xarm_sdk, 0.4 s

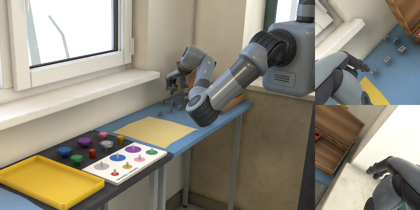R 350 -495 264, 0 0 -100, 100 0 0, 96, tips 17 -13 122, 29 106 123, 6 107 125, -18 107 121. L 517 129 131, -1 -5 -100, -99 14 0, 60, tips 17 6 124, 28 -98 126, 6 -44 75, -13 -40 67. Base. Camera -543 1459 618, 63 -71 -30, -74 -67 3
right.set_servo_cartesian([350.0, -495.1, 263.7, -180.0, 0.0, 90.0])
right.set_gripper_position(850)
right.move_thumb(16.8, -12.7, 121.9)
right.move_index(29.1, 106.0, 123.5)
right.move_middle(5.6, 107.0, 124.6)
right.move_ring(-18.0, 106.8, 121.1)
left.set_servo_cartesian([516.8, 129.1, 130.9, -179.9, -3.1, -97.9])
left.set_gripper_position(532)
left.move_thumb(17.1, 5.7, 124.0)
left.move_index(28.2, -98.0, 126.0)
left.move_middle(5.6, -43.8, 74.8)
left.move_ring(-13.1, -40.1, 66.7)
base.move(0.0, 0.0, 0.0)

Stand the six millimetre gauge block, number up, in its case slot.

right.set_servo_cartesian([349.9, -495.0, 263.7, -180.0, 0.0, 90.0])
left.set_servo_cartesian([544.4, 105.5, 113.8, -180.6, -6.8, -91.3])
left.set_gripper_position(478)
left.move_thumb(17.0, 0.4, 123.3)
left.move_index(28.1, -93.6, 125.0)
left.move_middle(5.6, -43.3, 75.2)
left.move_ring(-13.1, -40.6, 67.1)
